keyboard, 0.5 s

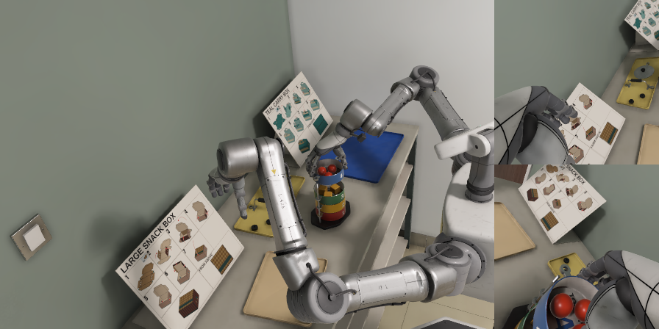R 143 977 1320, 0 100 0, -100 0 -3, 104, tips 9 -8 133, 25 114 134, 7 115 134, -11 113 131. L -149 744 921, 0 100 1, 52 0 -85, 104, tips 9 10 133, 25 -112 135, 6 -113 135, -11 -113 131. Base. Camera 1995, -9 56 82, 99 15 0

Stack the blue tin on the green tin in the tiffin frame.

R> d1 f23 s1 x12
